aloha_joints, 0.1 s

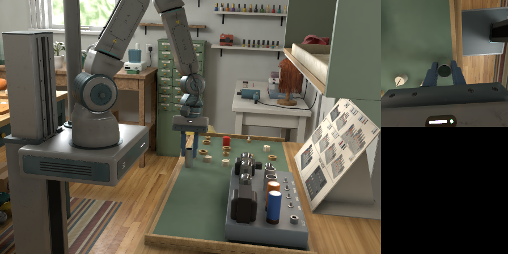R joints -42 22 -20 143 -6 20 117, 342 84 56, 1 -17 -99, -100 -3 -1, 26. Torso joints 568. Base. Camera 545 -1118 496, -16 95 -28, 98 17 4
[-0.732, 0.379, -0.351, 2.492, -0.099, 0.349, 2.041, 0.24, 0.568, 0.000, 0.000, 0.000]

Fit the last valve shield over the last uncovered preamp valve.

[-0.735, 0.355, -0.357, 2.492, -0.115, 0.370, 2.028, 0.15, 0.568, 0.000, 0.000, 0.000]
